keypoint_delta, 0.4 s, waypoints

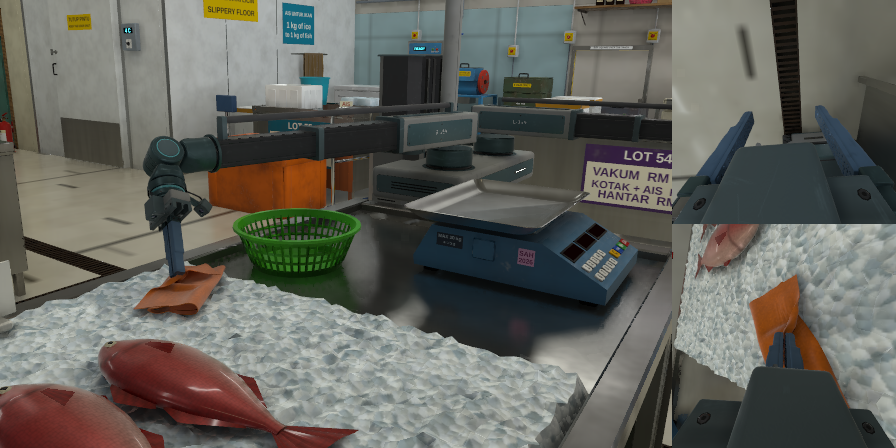R -266 342 961, 24 68 -69, -66 64 40, 2. L 1127 417 1550, 0 100 0, -58 0 -81, 80. Camera 1168, 0 26 97, 100 -1 0

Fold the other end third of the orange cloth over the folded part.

R500503500493508504498501501 L500500499500501501500501500
